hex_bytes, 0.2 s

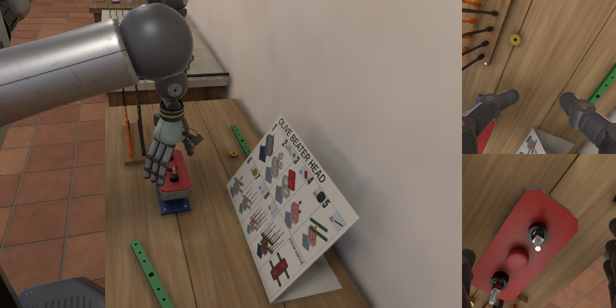R -113 572 723, -1 100 0, -54 0 -84, 126, tips 0 -74 145, 23 74 147, 0 73 147, -23 74 147. L -148 463 1079, 0 100 0, 79 0 61, 39, tips 0 29 145, 23 -102 129, 0 -27 147, -23 -103 129. Base. Camera 746, 4 59 81, 100 -8 0

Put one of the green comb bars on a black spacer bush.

88189980A80080080009D80084E8078007A27FB8007AD8028007A87FC800800800800800800B11800800800800800800800800800800800800800800800
